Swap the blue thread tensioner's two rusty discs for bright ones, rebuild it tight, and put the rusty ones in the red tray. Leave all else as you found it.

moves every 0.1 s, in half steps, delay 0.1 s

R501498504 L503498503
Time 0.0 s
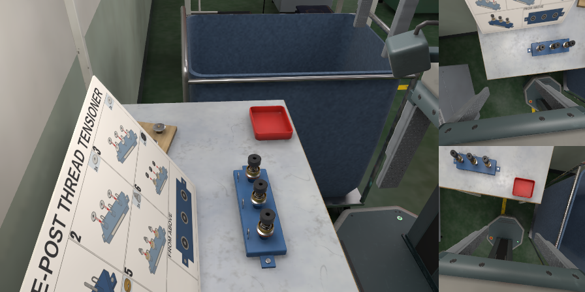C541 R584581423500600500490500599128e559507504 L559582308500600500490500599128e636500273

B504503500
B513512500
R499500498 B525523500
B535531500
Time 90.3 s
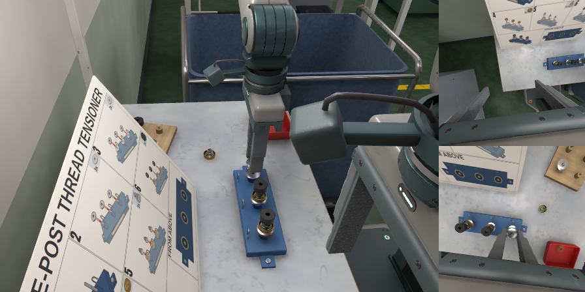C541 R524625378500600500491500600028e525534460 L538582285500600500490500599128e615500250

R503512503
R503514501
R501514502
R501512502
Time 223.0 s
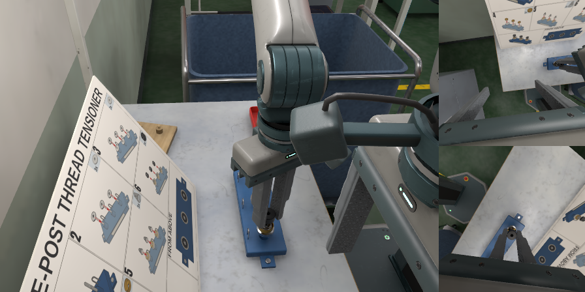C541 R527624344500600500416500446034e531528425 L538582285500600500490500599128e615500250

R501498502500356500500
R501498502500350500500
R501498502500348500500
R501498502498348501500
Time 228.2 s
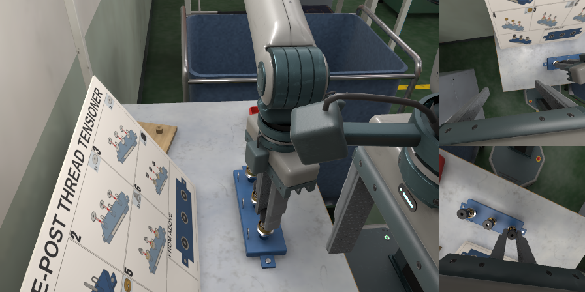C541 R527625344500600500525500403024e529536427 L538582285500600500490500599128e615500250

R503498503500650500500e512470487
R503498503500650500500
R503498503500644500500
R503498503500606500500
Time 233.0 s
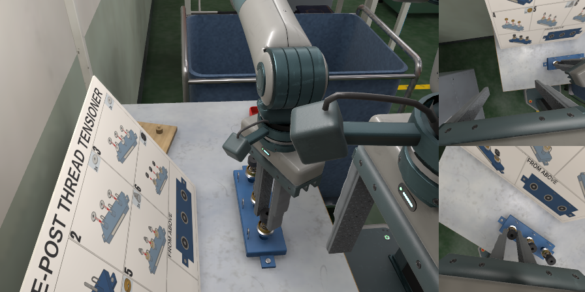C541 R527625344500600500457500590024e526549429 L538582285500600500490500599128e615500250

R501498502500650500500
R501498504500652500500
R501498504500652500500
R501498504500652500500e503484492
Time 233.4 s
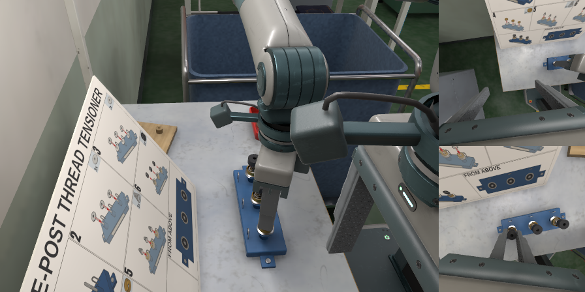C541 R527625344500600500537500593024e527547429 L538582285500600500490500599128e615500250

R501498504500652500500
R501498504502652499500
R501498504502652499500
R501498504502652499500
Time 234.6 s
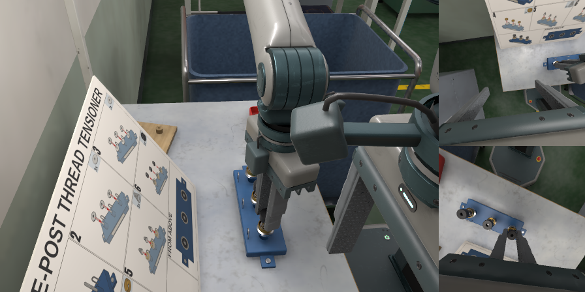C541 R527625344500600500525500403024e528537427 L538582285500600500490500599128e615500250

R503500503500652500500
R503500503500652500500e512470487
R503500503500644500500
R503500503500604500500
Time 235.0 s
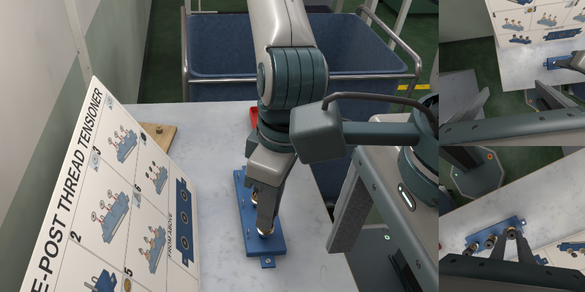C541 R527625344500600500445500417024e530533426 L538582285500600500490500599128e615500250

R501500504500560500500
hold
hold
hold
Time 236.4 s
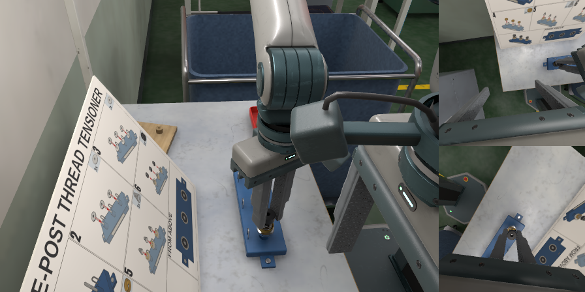C541 R527625344500600500413500451024e531529425 L538582285500600500490500599128e615500250

R501498504500410500500
R503500503500374500500
R503500503500362500500
R503498501498358501500
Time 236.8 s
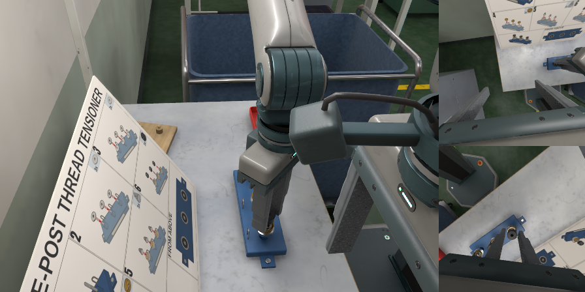C541 R527625344500600500444501417035e530532426 L538582285500600500490500599128e615500250

R503498501500356500500
R501498502500356500500
R501498502500356500500
R501498502498356501500
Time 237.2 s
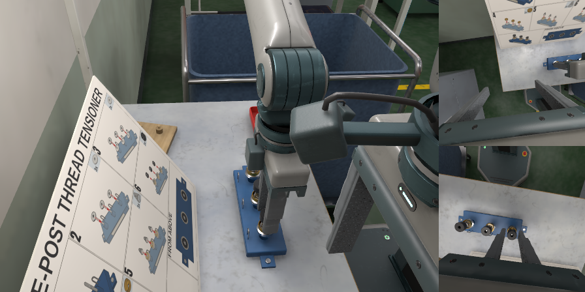C541 R527625344500600501520501402035e529537427 L538582285500600500490500599128e615500250

R501498504498356501500
R503498503500356500500
R503498503500356500500
R503498501500356500500
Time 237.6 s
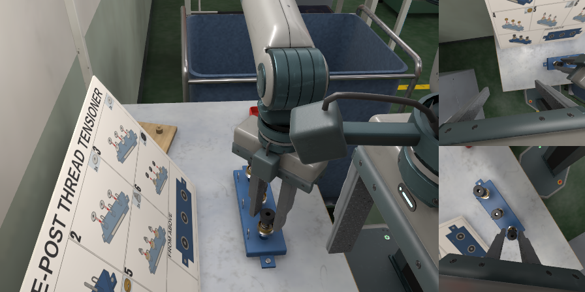C541 R527625344500600500584500446035e528541428 L538582285500600500490500599128e615500250

R501500502500356500500e497520499
R501500502500356500500
R501498502500356500500
R501498502500356500500
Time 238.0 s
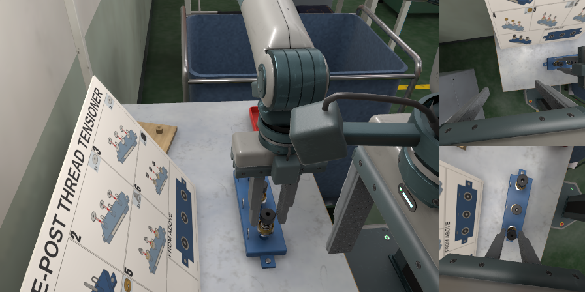C541 R527625344500600500598500522035e527544428 L538582285500600500490500599128e615500250

R501498504500356500500
R503498503500356500500
R503498501500356500500
R501498502500356500500
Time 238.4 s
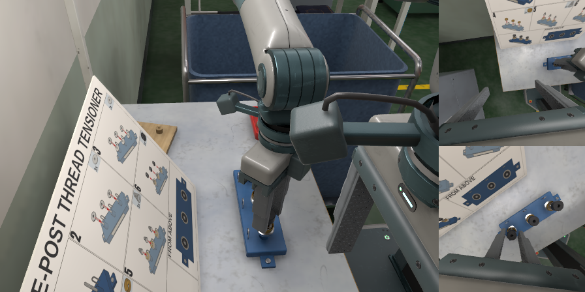C541 R527625344500600500553500585035e527546429 L538582285500600500490500599128e615500250

R501498502500356500500
R501498504500356500500
R503498503500356500500e500506500
R503498503500356500500
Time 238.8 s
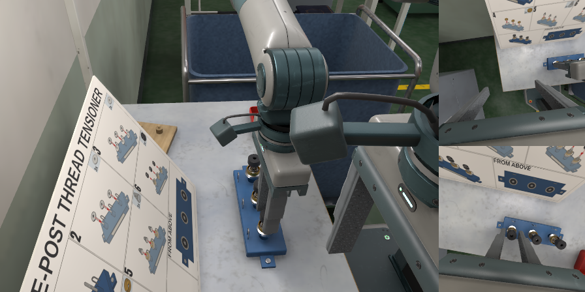C541 R527625344500600500476500597035e526549429 L538582285500600500490500599128e615500250

R503498501500364500500
R503498501500400500500
hold
hold
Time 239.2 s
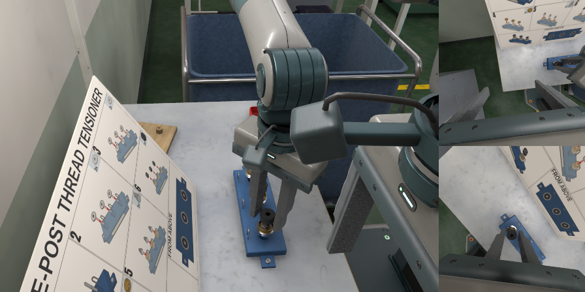C541 R527625344500600500420500560035e526550429 L538582285500600500490500599128e615500250

hold
hold
hold
R501498502500540500465
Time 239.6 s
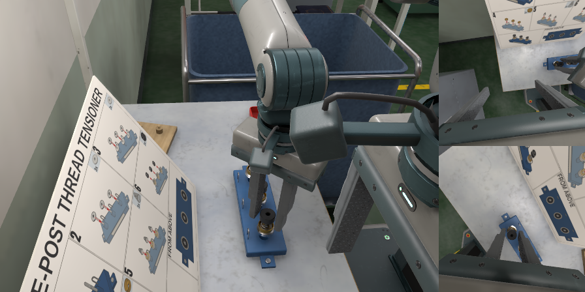C541 R527625344500600500417500556035e526550429 L538582285500600500490500599128e615500250

R501498502500582500500
R501498502500616500500
R501498504500630500500
R503498503500634500500
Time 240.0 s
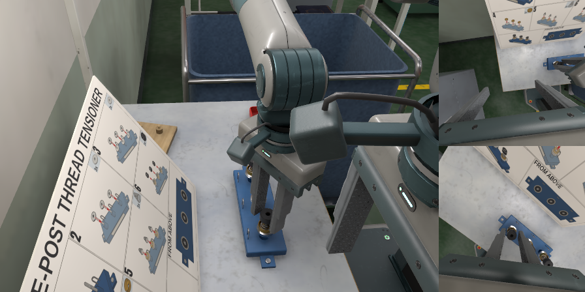C541 R527625344500600500448500585035e526549429 L538582285500600500490500599128e615500250

R503498503500634500500
R501498504500634500500
R501498504500636500500
R501498504500636500500e502488495
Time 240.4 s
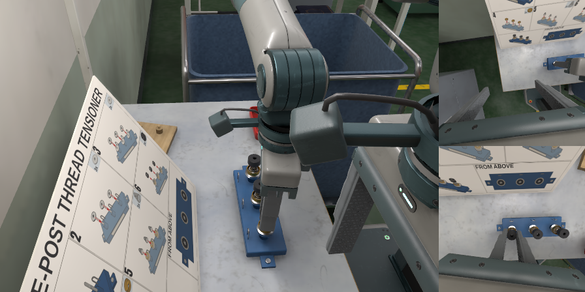C541 R527625344500600500519500598024e526548429 L538582285500600500490500599128e615500250

R501498504500636500500
R501498504500634500500
R501498504500634500500
R501498504500636500500
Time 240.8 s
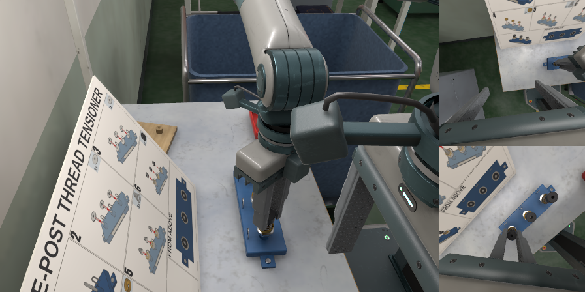C541 R527625344500600500580500559024e527546429 L538582285500600500490500599128e615500250

R501498502500636500500
R501498502500636500500
R501498502500634500500e505482491
R501498504500634500500
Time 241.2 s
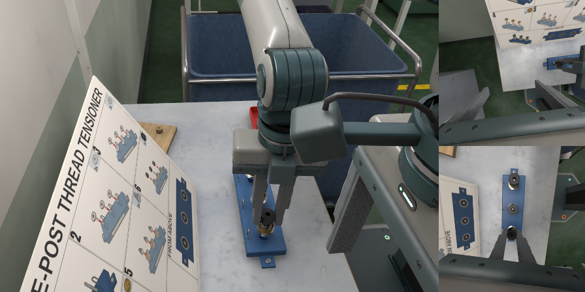C541 R527625344500600500599500489024e527544428 L538582285500600500490500599128e615500250

R501498504500630500500
R501498504500610500500
R501498504500584500500
R501498504500564500500
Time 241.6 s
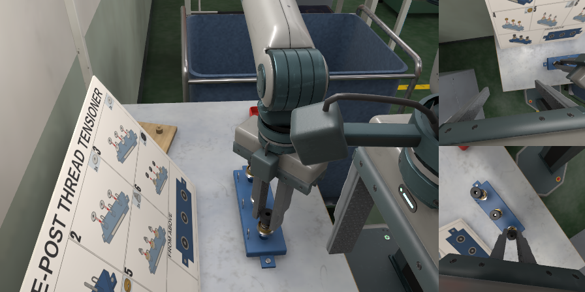C541 R527625344500600500570500429024e528540428 L538582285500600500490500599128e615500250

R501498504500556500500
R501498502500552500500
R501498502500550500500
R501498502500550500500
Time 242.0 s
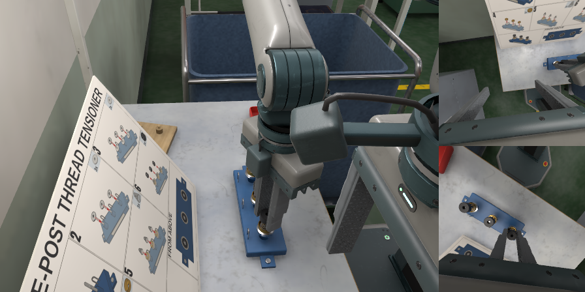C541 R527625344500600500545500410024e528539428 L538582285500600500490500599128e615500250

R501498504500550500500
R501498504500550500500
R501498504500550500500
R501498504500550500500
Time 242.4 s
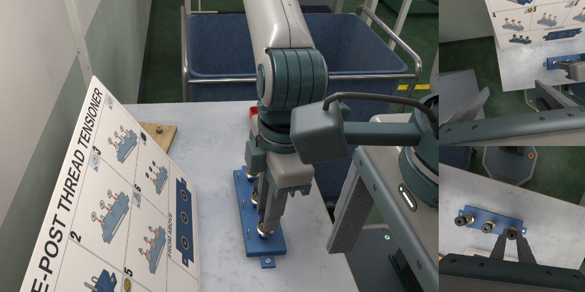C541 R527625344500600500518500402024e528538427 L538582285500600500490500599128e615500250

R501498504500550500500
R501498504500550500500
R501498504500550500500
R501498504500550500500
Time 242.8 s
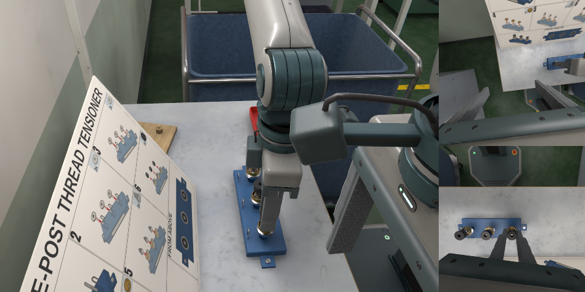C541 R527625344500600500490500400024e529537427 L538582285500600500490500599128e615500250

R501498504500550500500
R501498504500550500500
R501498504500550500500
R501498504500550500500
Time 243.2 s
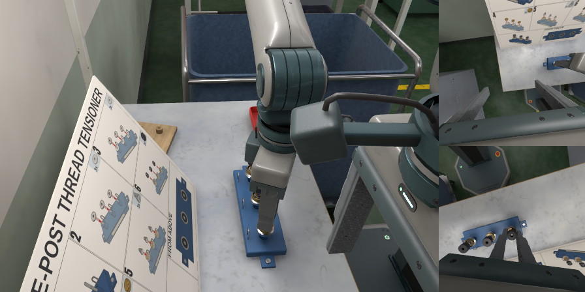C541 R527625344500600500463500407024e529535427 L538582285500600500490500599128e615500250

R501498504500548500500
R501498504502540499500
R501498504502530499500
R501498504500522500500
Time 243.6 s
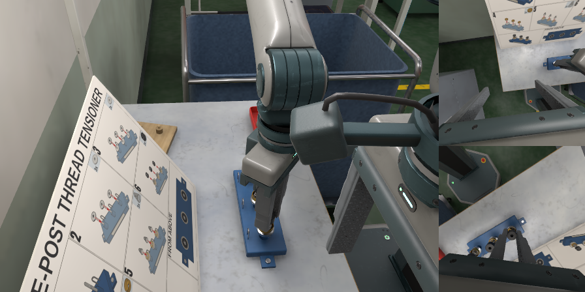C541 R527625344500600500441500419024e529534427 L538582285500600500490500599128e615500250

R501498504500518500500
R501498504502516499500
R501498504502516499500
R501498504500518500500
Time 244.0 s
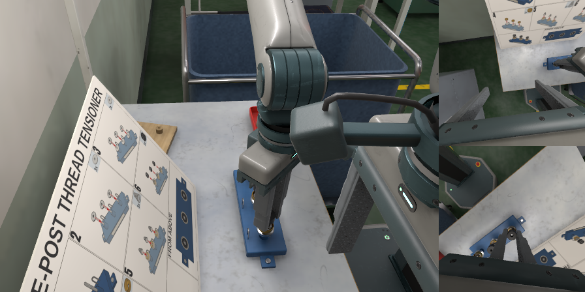C541 R527625344500600500434500425024e530533426 L538582285500600500490500599128e615500250

R501498504500518500500
R501498504500518500500e503494492
R501498502500498500500
hold
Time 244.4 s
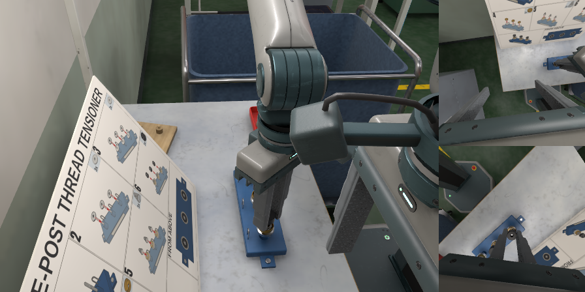C541 R527625344500600500427500431024e530533426 L538582285500600500490500599128e615500250

hold
hold
hold
R503498501500508500500
R503498501500518500500
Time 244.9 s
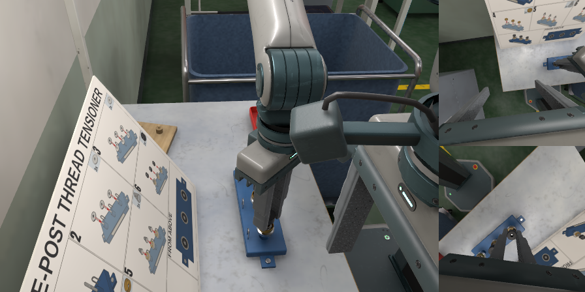C541 R527625344500600500430500429024e530532426 L538582285500600500490500599128e615500250

R503498501500526500500
R503498501500530500500
R503498501500532500500
R503498501500530500500
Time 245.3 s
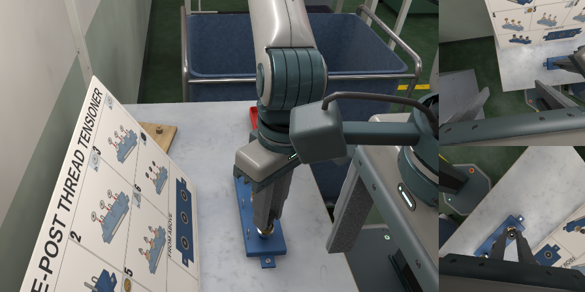C541 R527625344500600500423500437024e530531426 L538582285500600500490500599128e615500250

R503498501500522500500
R503498501500514500500
hold
hold
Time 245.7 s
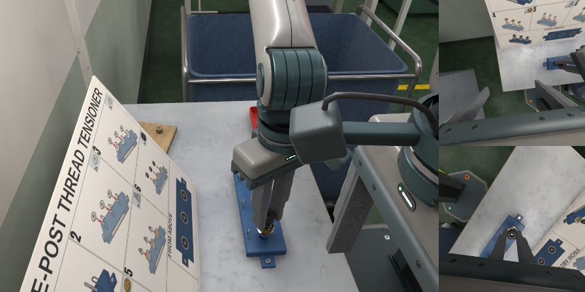C541 R527625344500600500415500447024e531531425 L538582285500600500490500599128e615500250

hold
R503498501500502500520
hold
hold
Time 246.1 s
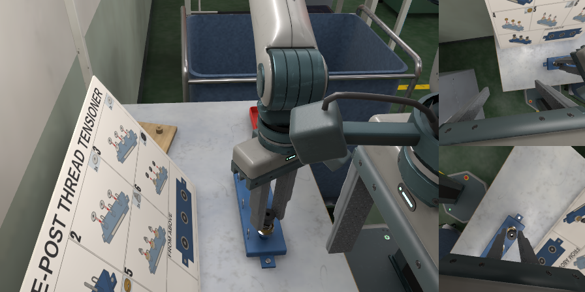C541 R527625344500600500415500448044e531530425 L538582285500600500490500599128e615500250

R501498504
R501494504
R501474504
R504448505498498501500
R513422512498490501500
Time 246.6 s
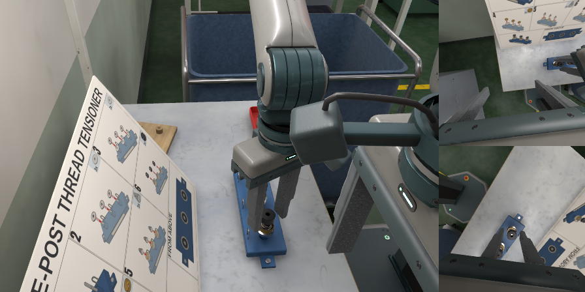C541 R527625344500600500414500448044e531530425 L538582285500600500490500599128e615500250

R524406523500480500500
R543404539500472500500
R559410552500468500500
R569422561500468500500
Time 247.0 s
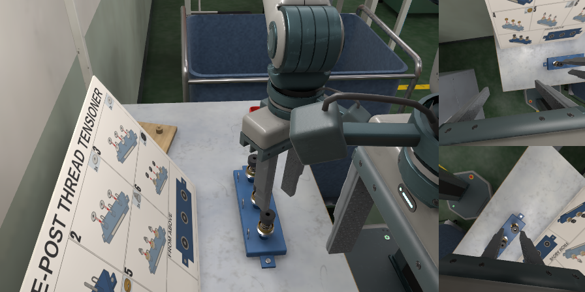C541 R530612347500600499419500442044e532522430 L538582285500600500490500599128e615500250

R575434565500468500500e505460556
R569448561502472499500
R560460554502476499500
R547470542501482497500
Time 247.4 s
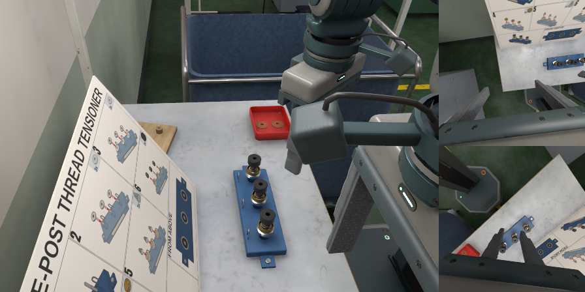C541 R541600356499600499430499428044e533514439 L539582285500600500490500599128e615500250

R536478531501486497500
R523488519
hold
hold
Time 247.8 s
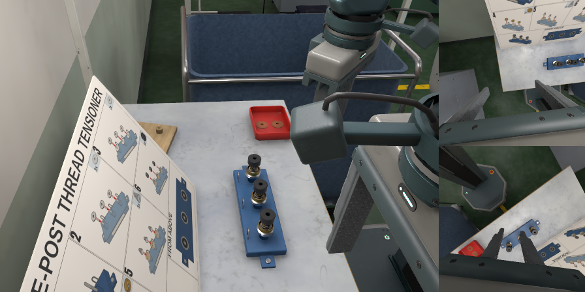C541 R548597361500600499437500422044e534511444 L538582285500600500490500599128e615500250

R503498503
hold
hold
hold
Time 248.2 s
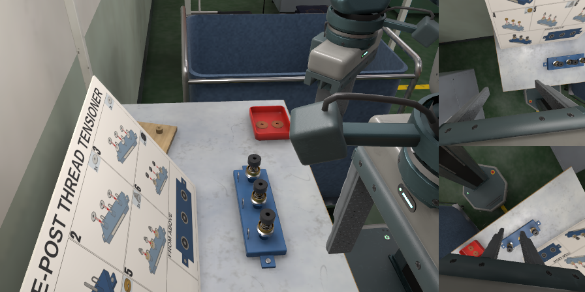C541 R548596361501600500437500422044e534511444 L538582285500600500490500599128e615500250

hold
hold
hold
hold
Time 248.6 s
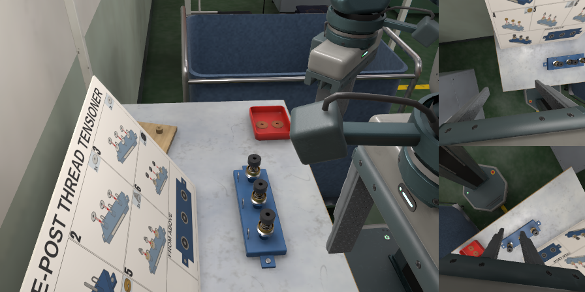C541 R548596361501600500437500422044e534511444 L538582285500600500490500599128e615500250

done
